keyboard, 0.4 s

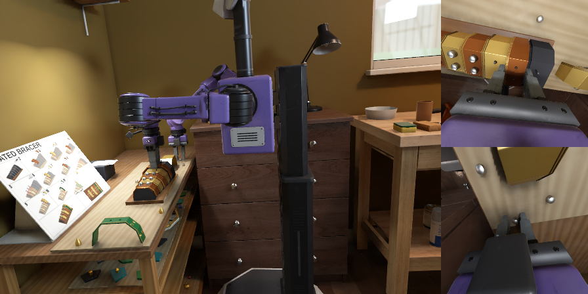R -248 420 1550, 0 100 0, -100 0 5, 26. L -300 343 1209, 0 100 0, 5 0 100, 41. Base. Camera 444, -2 24 97, 100 8 0

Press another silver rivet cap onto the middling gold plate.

R> f1 x17 L> d1 z13
